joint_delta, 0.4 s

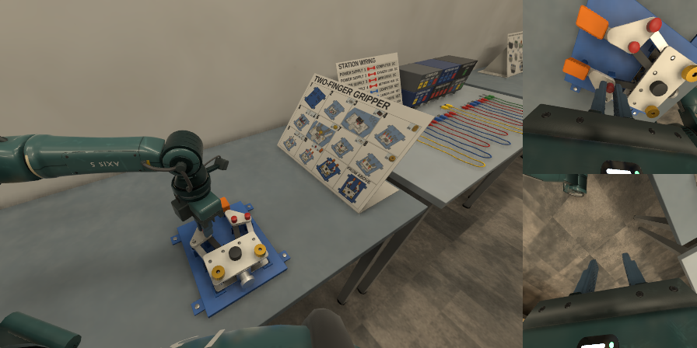R joints 103 77 -88 117 -81 102 -69, 369 -350 199, 0 0 -100, 94 34 0, 44. L joints 86 60 -94 125 -96 85 36, 364 221 73, 0 0 -100, -50 -87 0, 14. Torso joints 348. Base. Head 15 40. Camera 111 21 485, 74 19 -65, 25 -97 0

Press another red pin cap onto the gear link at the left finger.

R500499500499500500500500 L488498494495486490499493 B500500500 E500500
